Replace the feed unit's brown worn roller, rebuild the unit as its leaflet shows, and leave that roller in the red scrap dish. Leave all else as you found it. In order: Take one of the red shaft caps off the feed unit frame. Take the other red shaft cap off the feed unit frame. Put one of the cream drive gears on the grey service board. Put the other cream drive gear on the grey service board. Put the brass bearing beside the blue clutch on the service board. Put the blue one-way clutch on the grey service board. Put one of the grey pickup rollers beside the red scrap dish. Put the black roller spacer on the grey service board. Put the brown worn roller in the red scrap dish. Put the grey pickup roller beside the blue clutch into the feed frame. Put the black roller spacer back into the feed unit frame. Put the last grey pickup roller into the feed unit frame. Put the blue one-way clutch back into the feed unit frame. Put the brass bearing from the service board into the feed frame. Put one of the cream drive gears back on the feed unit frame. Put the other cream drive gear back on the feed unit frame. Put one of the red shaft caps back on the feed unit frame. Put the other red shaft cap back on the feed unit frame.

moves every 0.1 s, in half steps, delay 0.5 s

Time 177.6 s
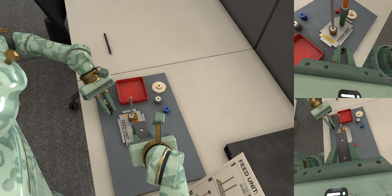C554 R505669338481571568596500527035e529665239 L476706381547571448426500432014e381670430

hold
hold
L503478500
L513460500
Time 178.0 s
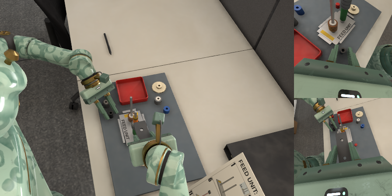C554 R505669338481571568596500527035e529665239 L476709381547571448426500432029e381671429

L544458499
L573466497500500500512
L574486489
L557506479
L538516477
L526516478
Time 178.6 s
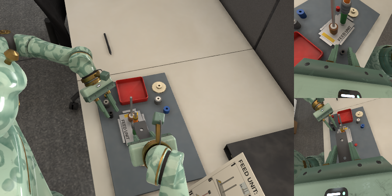C554 R505669338481571568596500527035e529665239 L479704381548571448426500432029e386670430

L512510486
hold
L499500498
L499500498500500500460
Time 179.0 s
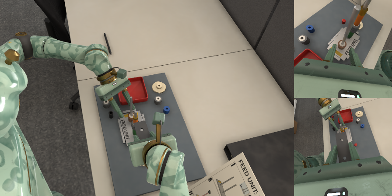C554 R505669338481571568596500527035e529665239 L493703378547571448426499433041e400673428

hold
hold
hold
hold
